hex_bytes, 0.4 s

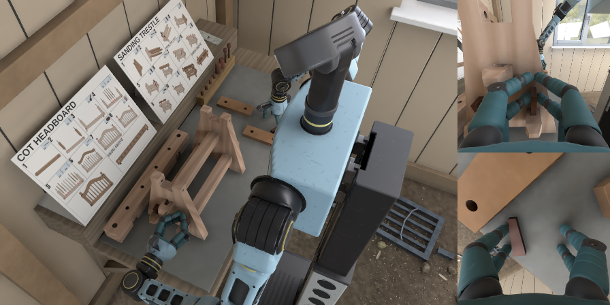R 182 1175 1044, 0 100 0, -46 0 89, 76, tips 19 -45 131, 19 47 132, -19 48 131, -19 -47 132. L -147 1048 547, 48 -7 87, 88 1 -48, 0, tips 19 8 131, 19 -8 131, -19 -10 128, -19 11 128. Base. Camera 1201, 0 80 60, 100 0 0

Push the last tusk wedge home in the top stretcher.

8008008008008008009E18008B18028007718008007718008008998017577FD80E800800800FFB800800800800800800800800800800800800800800800
